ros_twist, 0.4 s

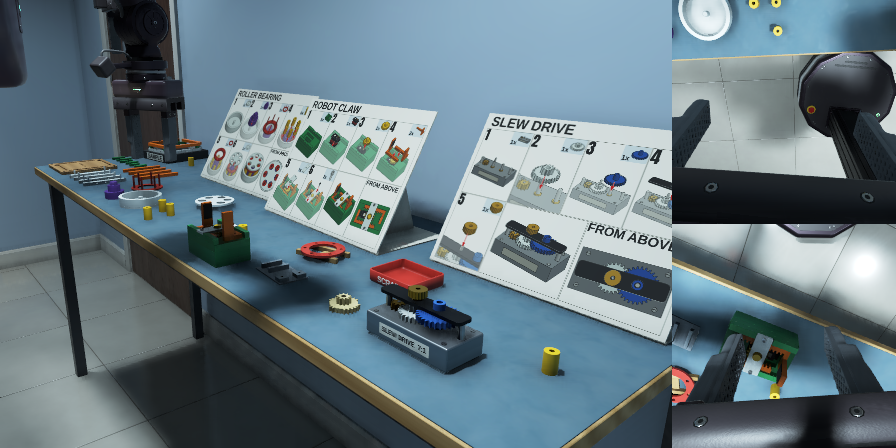R 317 51 210, 0 0 -100, -59 81 0, 60. L 348 376 383, 0 0 -100, 0 -100 0, 110. Base. Camera 82 -943 375, 49 82 -29, 86 -51 0

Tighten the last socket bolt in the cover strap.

finished: true
